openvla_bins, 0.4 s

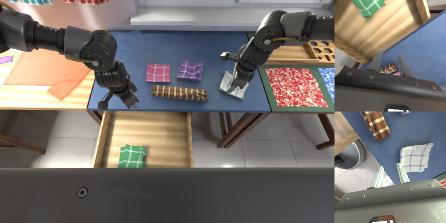R 279 -111 721, -5 39 92, 33 -87 38, 35. L -146 -35 678, 9 35 93, -62 -72 33, 43. Base. Head 0 62. Camera 1487, 0 -47 -88

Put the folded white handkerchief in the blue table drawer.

149 123 159 124 136 142 80 146 78 151 135 156 177 89 128 128 128 128 128
